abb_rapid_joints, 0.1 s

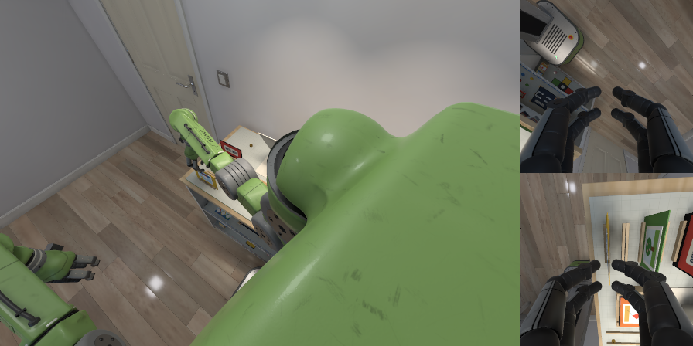R joints 13 15 61 25 48 -129 121, 588 -308 181, -2 3 -100, 4 -100 -3, 15, tips 18 -15 147, 18 15 146, -18 15 146, -18 -15 146. L joints 0 -3 79 34 57 -143 -81, 544 200 222, 0 0 -100, 73 68 0, 15, tips 19 16 146, 18 -15 146, -18 -16 147, -18 16 147. Torso joints 839. Base. Head -54 54. Camera 78 -60 825, 34 -47 -81, -81 -58 0
T_ROB_R: MoveAbsJ [13.1,15.0,61.4,25.2,47.9,-128.8,121.4], vmax, fine, tool0;
T_ROB_R: g_MoveTo 15.0;
T_ROB_R: Set_thumb [18.4,-15.5,146.6];
T_ROB_R: Set_index [18.4,15.5,146.2];
T_ROB_R: Set_middle [-18.4,15.2,146.2];
T_ROB_R: Set_ring [-18.4,-15.1,146.4];
T_ROB_L: MoveAbsJ [0.3,-3.3,79.4,34.5,56.5,-143.4,-81.0], vmax, fine, tool0;
T_ROB_L: g_MoveTo 15.1;
T_ROB_L: Set_thumb [18.7,15.7,146.5];
T_ROB_L: Set_index [18.4,-15.4,146.5];
T_ROB_L: Set_middle [-18.4,-15.6,146.5];
T_ROB_L: Set_ring [-18.4,15.5,146.7];
Set_torso [838.9];
Set_base [0.0,0.0,0.0];
Set_head [-54.3,54.4];

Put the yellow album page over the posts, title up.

T_ROB_R: MoveAbsJ [13.3,18.8,54.5,25.6,44.7,-122.8,117.0], vmax, fine, tool0;
T_ROB_R: g_MoveTo 15.8;
T_ROB_R: Set_thumb [18.4,-15.6,146.2];
T_ROB_R: Set_index [18.4,15.8,146.3];
T_ROB_R: Set_middle [-18.4,15.8,146.2];
T_ROB_R: Set_ring [-18.4,-15.6,146.1];
T_ROB_L: MoveAbsJ [0.3,-3.5,79.7,34.5,56.7,-143.5,-80.9], vmax, fine, tool0;
T_ROB_L: Set_thumb [18.7,15.8,146.4];
T_ROB_L: Set_index [18.4,-15.5,146.2];
T_ROB_L: Set_middle [-18.4,-15.5,146.8];
T_ROB_L: Set_ring [-18.4,16.0,147.1];
Set_base [-0.1,-0.1,0.0];
